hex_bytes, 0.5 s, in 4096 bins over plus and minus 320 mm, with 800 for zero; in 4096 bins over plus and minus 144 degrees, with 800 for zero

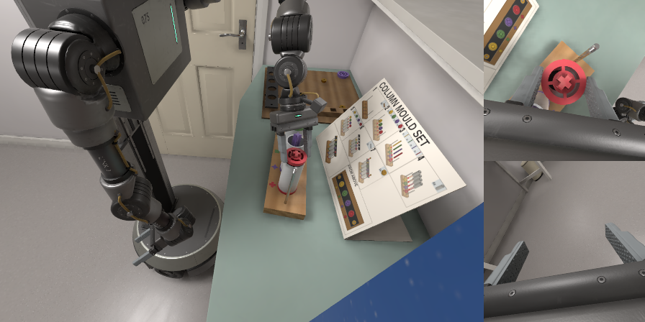R -374 900 347, -81 37 -46, -32 39 87, 110. L 154 448 430, 15 86 -48, -95 -1 -31, 59. Base. Camera 1487, 2 74 67, 100 -2 0

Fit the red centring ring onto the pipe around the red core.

8008008008008008000007E67FF82F800800800848800800800
